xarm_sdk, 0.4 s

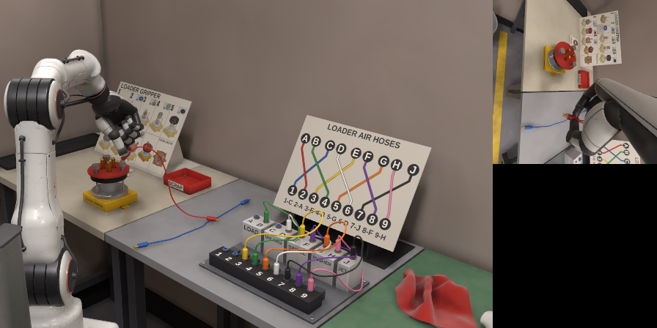R 613 43 251, -13 -51 -85, 94 21 -27, 0, tips 25 53 154, 26 79 156, 9 64 89, -14 61 80, -31 59 72. Base. Camera -938 -658 890, 91 21 -36, 23 -97 2
arm.set_servo_cartesian([612.8, 42.7, 251.2, -162.5, 26.7, 110.4])
arm.set_gripper_position(0)
arm.move_thumb(24.6, 52.7, 153.9)
arm.move_index(26.5, 79.2, 156.1)
arm.move_middle(9.5, 64.3, 89.0)
arm.move_ring(-14.3, 61.1, 79.6)
arm.move_little(-31.1, 59.5, 72.1)
base.move(0.0, 0.0, 0.0)

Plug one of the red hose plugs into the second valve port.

arm.set_servo_cartesian([556.6, -50.4, 211.9, -162.1, 42.3, 101.1])
arm.set_gripper_position(2)
arm.move_thumb(27.6, 76.3, 140.3)
arm.move_index(30.7, 56.5, 141.7)
arm.move_middle(9.5, 64.3, 88.9)
arm.move_ring(-14.6, 60.8, 79.7)
arm.move_little(-30.4, 59.1, 72.5)
base.move(0.1, 0.0, 0.0)
